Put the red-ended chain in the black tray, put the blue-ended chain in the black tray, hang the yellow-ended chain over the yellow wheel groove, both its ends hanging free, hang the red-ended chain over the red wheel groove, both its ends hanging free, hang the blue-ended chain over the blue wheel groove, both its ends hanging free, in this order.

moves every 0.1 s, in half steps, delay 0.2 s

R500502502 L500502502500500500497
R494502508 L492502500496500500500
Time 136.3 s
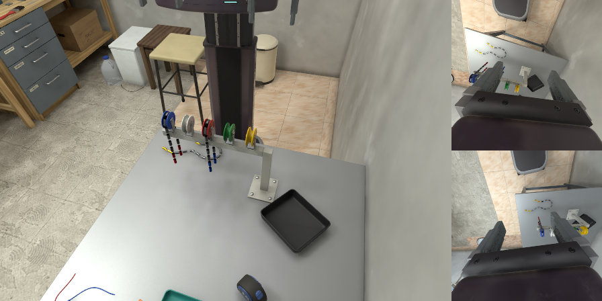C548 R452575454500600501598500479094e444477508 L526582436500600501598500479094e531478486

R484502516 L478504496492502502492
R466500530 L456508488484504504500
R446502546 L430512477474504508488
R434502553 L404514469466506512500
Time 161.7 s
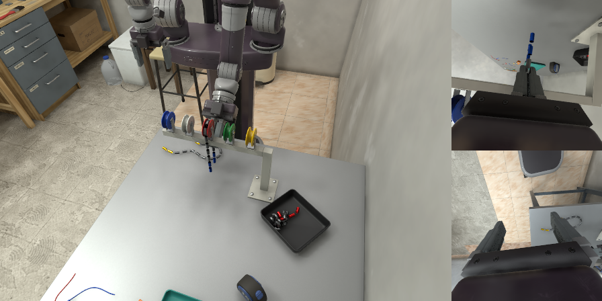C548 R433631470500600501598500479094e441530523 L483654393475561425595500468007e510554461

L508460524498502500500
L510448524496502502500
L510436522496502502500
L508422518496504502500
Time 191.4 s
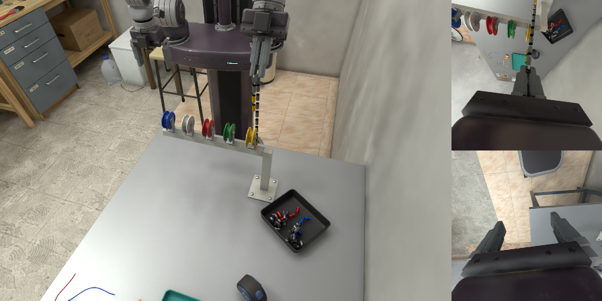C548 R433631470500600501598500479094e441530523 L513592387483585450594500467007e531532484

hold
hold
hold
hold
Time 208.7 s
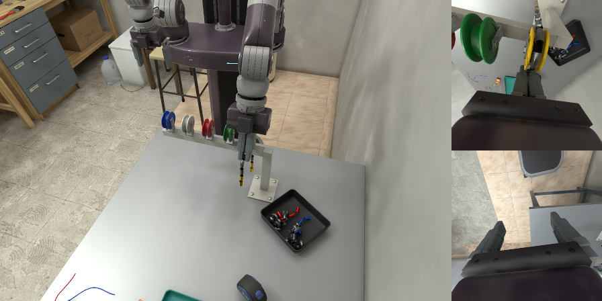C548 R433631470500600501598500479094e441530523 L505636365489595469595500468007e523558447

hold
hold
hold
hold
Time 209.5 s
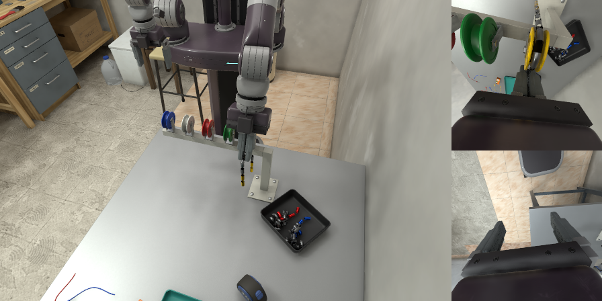C548 R433631470500600501598500479094e441530523 L505636365489595469595500468007e523558447

hold
hold
hold
hold
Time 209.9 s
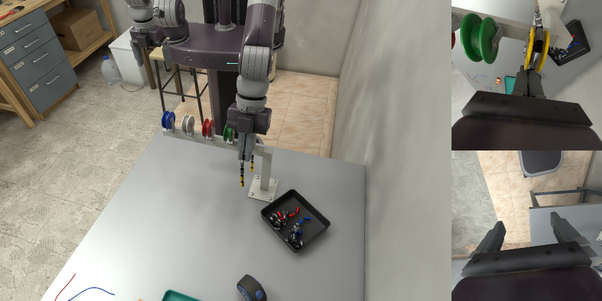C548 R433631470500600501598500479094e441530523 L505636365489595469595500468007e523558447

hold
hold
hold
hold
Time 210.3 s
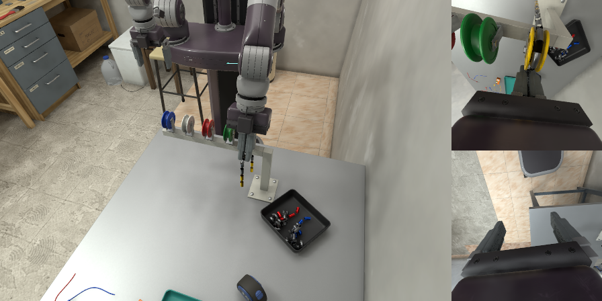C548 R433631470500600501598500479094e441530523 L505636365489595469595500468007e523558447

hold
hold
hold
hold
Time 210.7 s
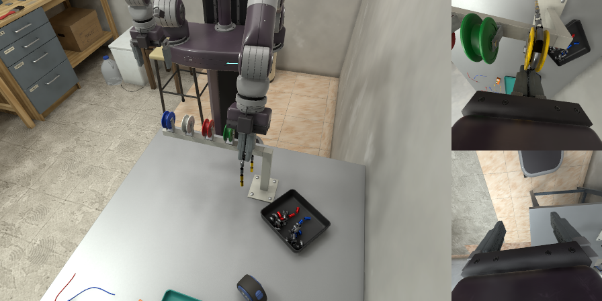C548 R433631470500600501598500479094e441530523 L505636365489595469595500468007e523558447

hold
hold
hold
L500500504500500500521
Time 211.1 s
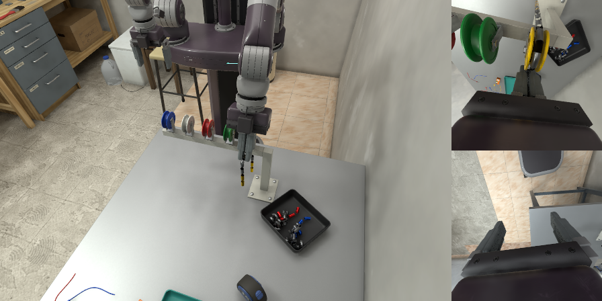C548 R433631470500600501598500479094e441530523 L505636365489595469595500468007e523558447

hold
hold
hold
hold
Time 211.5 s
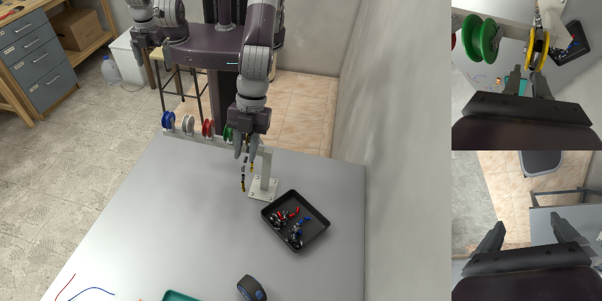C548 R433631470500600501598500479094e441530523 L505636365489595469595500468028e523558447

hold
hold
hold
hold
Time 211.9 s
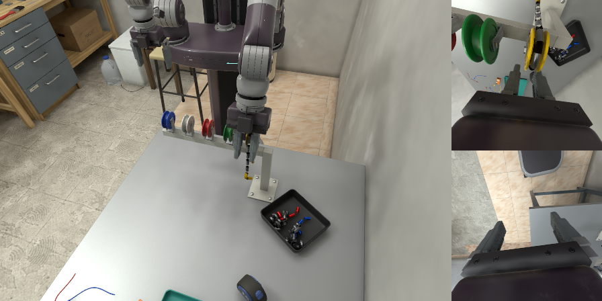C548 R433631470500600501598500479094e441530523 L505636365489595469595500468028e523558447

hold
hold
hold
hold
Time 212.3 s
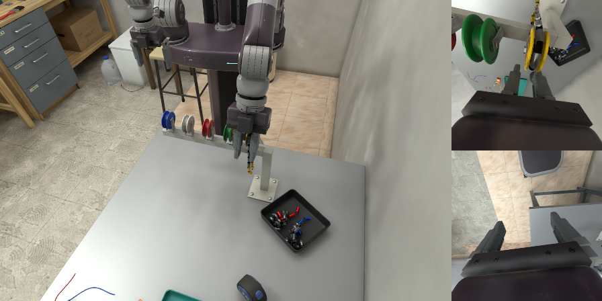C548 R433631470500600501598500479094e441530523 L505636365489595469595500468028e523558447

hold
hold
hold
hold
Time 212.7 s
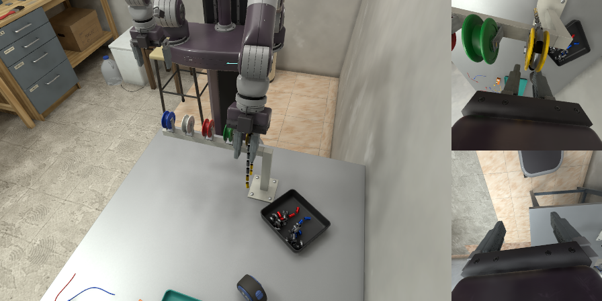C548 R433631470500600501598500479094e441530523 L505636365489595469595500468028e523558447

hold
hold
hold
hold
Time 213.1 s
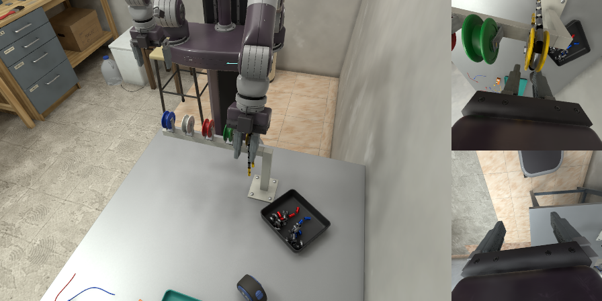C548 R433631470500600501598500479094e441530523 L505636365489595469595500468028e523558447

hold
hold
hold
hold
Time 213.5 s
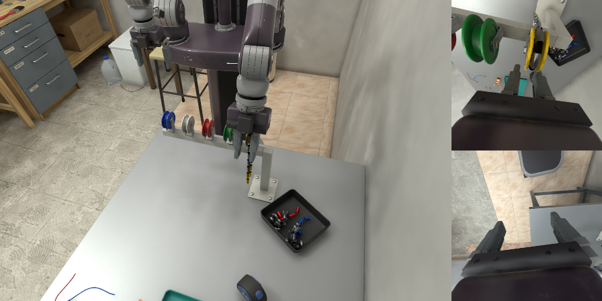C548 R433631470500600501598500479094e441530523 L505636365489595469595500468028e523558447

hold
hold
hold
hold
